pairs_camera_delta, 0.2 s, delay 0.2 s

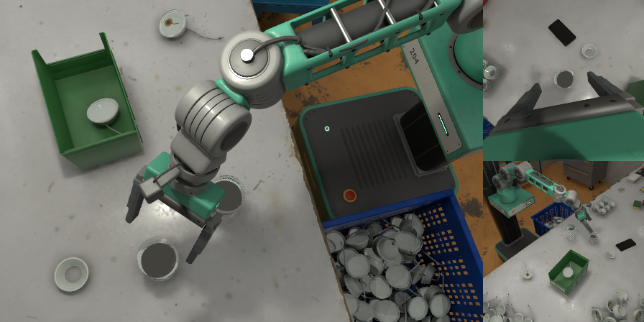R -130 121 688, -36 67 65, -84 -54 8, 110. Camera 895, 10 -29 -95

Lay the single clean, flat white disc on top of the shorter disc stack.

position x=+3 y=-5 z=-5 rotation rx=+0.1 ry=+0.2 rz=-0.2
